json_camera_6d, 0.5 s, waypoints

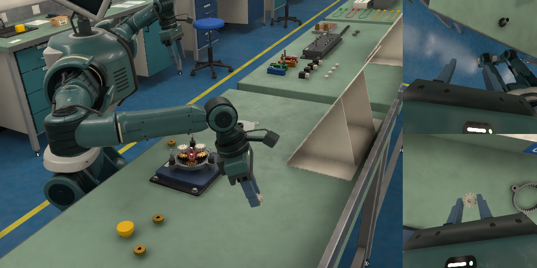R 116 136 908, 38 84 39, -12 46 -88, 32. L -91 -299 1621, 25 89 38, -38 45 -81, 61. Base. Camera 669, -6 -88 -46
{"right": {"position": [0.116, 0.136, 0.908], "rotation": [0.919, -0.283, -0.276, -0.122, 0.460, -0.879], "gripper": 0.032}, "left": {"position": [-0.091, -0.299, 1.621], "rotation": [0.892, -0.061, -0.448, -0.377, 0.447, -0.811], "gripper": 0.061}, "base": [0.000, 0.000, 0.000]}

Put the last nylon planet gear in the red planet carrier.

{"right": {"position": [0.054, 0.085, 1.017], "rotation": [0.770, -0.565, 0.297, 0.549, 0.350, -0.759], "gripper": 0.027}, "left": {"position": [-0.091, -0.299, 1.621], "rotation": [0.892, -0.061, -0.448, -0.377, 0.447, -0.811], "gripper": 0.061}, "base": [0.000, 0.000, -0.001]}
